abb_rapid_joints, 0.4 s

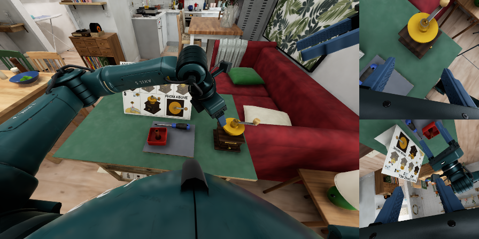R joints 92 73 -54 107 -53 80 -25, 412 -238 1308, 27 73 -63, -93 36 1, 56. L joints 84 16 -77 109 -106 77 30, 407 -89 1101, 22 -44 -87, -89 -46 0, 80. Torso joints 469. Base. Head 5 48. Camera 108 7 1395, 67 6 -74, 9 -100 0
T_ROB_R: MoveAbsJ [91.9,73.4,-53.8,106.9,-52.5,80.3,-24.9], vmax, fine, tool0;
T_ROB_R: g_MoveTo 55.9;
T_ROB_L: MoveAbsJ [83.9,15.9,-76.8,109.1,-106.1,77.0,29.7], vmax, fine, tool0;
T_ROB_L: g_MoveTo 79.6;
Set_torso [469.3];
Set_base [0.0,0.0,0.0];
Set_head [4.9,48.1];

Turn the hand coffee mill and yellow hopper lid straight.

T_ROB_R: MoveAbsJ [91.9,73.4,-53.9,106.9,-52.6,80.3,-24.8], vmax, fine, tool0;
T_ROB_L: MoveAbsJ [84.5,26.1,-74.3,126.2,-107.2,82.6,46.6], vmax, fine, tool0;
